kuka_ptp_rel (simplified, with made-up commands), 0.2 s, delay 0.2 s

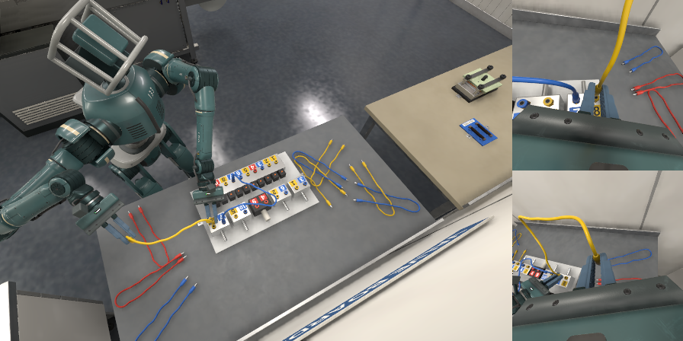R joints 121 93 -86 135 -108 80 50, 416 -378 1225, 81 -12 -57, -15 -99 -1, 11. L joints 120 -14 -142 91 6 -20 -36, 520 -170 1000, 54 -62 -57, -75 -66 0, 11. Torso joints 428. Base. Camera 814 -380 1955, -24 44 -87, 87 50 1

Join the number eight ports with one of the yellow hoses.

R: PTP_REL {A1 -0.16, A2 0.22, A3 -0.17, A4 0.21, A5 -0.23, A6 -0.24, A7 0.07}
R: GRIP(0.3)
L: PTP_REL {A1 -1.99, A2 0.40, A3 0.93, A4 -0.56, A5 1.93, A6 -0.84, A7 -3.70}
L: GRIP(0.3)
SET_torso({t1 1.8})
